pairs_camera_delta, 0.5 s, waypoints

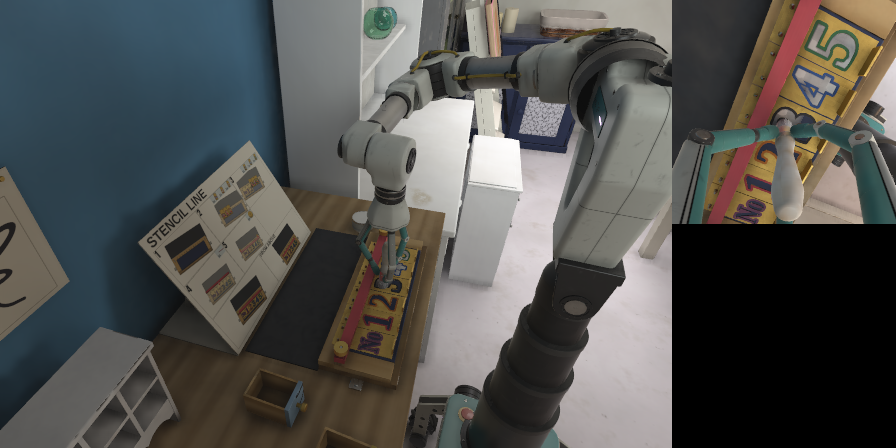R 107 109 929, 1 80 60, 92 23 -32, 16, tips 0 -13 198, 12 8 199, -13 9 199. Base. Camera 716, -2 -80 -60

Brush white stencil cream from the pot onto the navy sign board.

position x=+29 y=-4 z=+8 rotation rx=-0.1 ry=+0.0 rz=-0.1 grip=-15 thumb thumb_x=+0 thumb_y=+9 thumb_z=-2 index index_x=-22 index_y=-8 index_z=-8 middle middle_x=+22 middle_y=-9 middle_z=-9 | base forward=+0 left=+0 turn_left=+0.0
